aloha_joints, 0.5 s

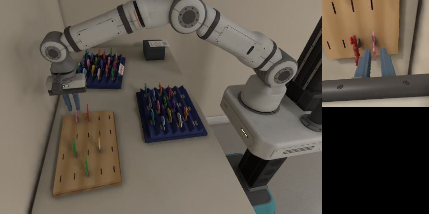R joints 4 57 54 0 69 -95, 773 -51 94, -1 -1 -100, 100 2 -1, 16. Torso joints 503. Base. Camera 621 550 590, -20 -73 -65, -97 22 6
[0.069, 0.998, 0.946, -0.007, 1.201, -1.656, 0.14, 0.503, 0.000, 0.000, 0.000]

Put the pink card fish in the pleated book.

[0.068, 1.033, 0.963, -0.007, 1.149, -1.663, 0.14, 0.503, 0.000, 0.000, 0.000]
